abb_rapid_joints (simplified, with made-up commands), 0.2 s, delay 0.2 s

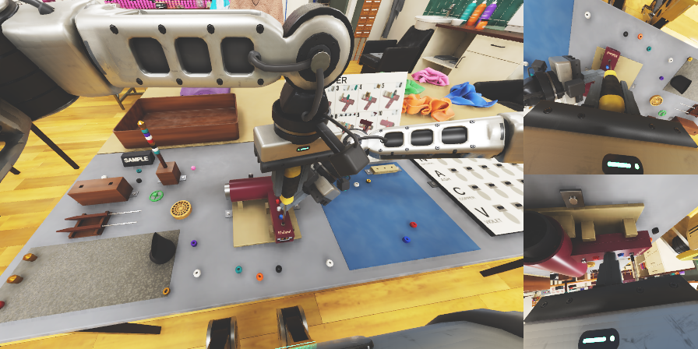R joints 93 56 -117 112 -49 44 103, 355 -106 74, -18 69 -70, -97 -25 -1, 0. L joints 104 0 -87 99 -76 90 -73, 312 -85 206, 0 0 -100, -13 99 0, 29. Torso joints 384. Base. Head -8 47. Camera 118 -11 455, 68 -9 -73, -13 -99 0
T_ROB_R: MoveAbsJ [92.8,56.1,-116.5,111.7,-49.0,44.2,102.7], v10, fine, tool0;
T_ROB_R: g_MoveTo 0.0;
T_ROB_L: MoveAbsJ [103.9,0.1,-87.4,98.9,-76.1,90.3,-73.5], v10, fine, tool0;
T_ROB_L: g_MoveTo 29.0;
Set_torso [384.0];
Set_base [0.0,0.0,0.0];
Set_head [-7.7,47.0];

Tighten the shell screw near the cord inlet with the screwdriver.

T_ROB_R: MoveAbsJ [92.8,55.8,-116.7,111.5,-49.2,44.3,102.9], v20, fine, tool0;
T_ROB_L: MoveAbsJ [100.8,-0.7,-85.2,98.0,-78.9,93.1,-127.1], v80, fine, tool0;
T_ROB_L: g_MoveTo 19.5;
Set_base [-0.1,0.0,0.0];
